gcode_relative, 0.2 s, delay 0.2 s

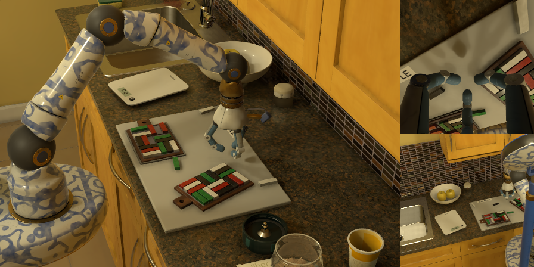R 566 -5 44, -1 0 -100, -83 -55 1, 28, tips 0 -22 132, 19 11 132, -19 11 132. Base. Camera 12 -1372 1056, 27 79 -54, 94 -33 -1

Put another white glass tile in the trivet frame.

G91 G1 X18.6 Y-32.0 Z0.4 A0.1 B0.3 C-8.0 S27.5
